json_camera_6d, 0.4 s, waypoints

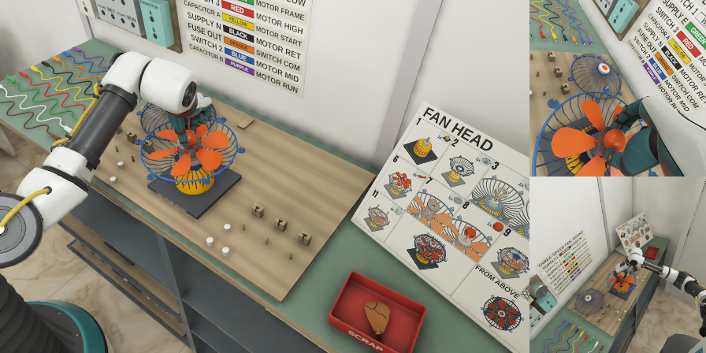R -167 -86 863, -2 69 72, 4 -72 69, 26, tips 14 27 124, 23 68 125, 6 69 125, -10 41 61, -21 40 55. Base. Camera 731, 1 -69 -72
{"arm": {"position": [-0.167, -0.086, 0.863], "rotation": [-0.999, -0.044, 0.014, 0.042, -0.720, 0.693], "gripper": 0.026, "thumb": [0.014, 0.027, 0.124], "index": [0.023, 0.068, 0.125], "middle": [0.006, 0.069, 0.125], "ring": [-0.010, 0.041, 0.061], "little": [-0.021, 0.040, 0.055]}, "base": [0.000, 0.000, 0.000]}

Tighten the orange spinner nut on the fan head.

{"arm": {"position": [-0.167, -0.087, 0.862], "rotation": [-0.703, -0.520, 0.485, 0.711, -0.502, 0.492], "gripper": 0.012, "thumb": [0.017, 0.042, 0.120], "index": [0.022, 0.060, 0.123], "middle": [0.006, 0.061, 0.123], "ring": [-0.010, 0.041, 0.057], "little": [-0.021, 0.041, 0.052]}, "base": [0.000, 0.000, 0.000]}
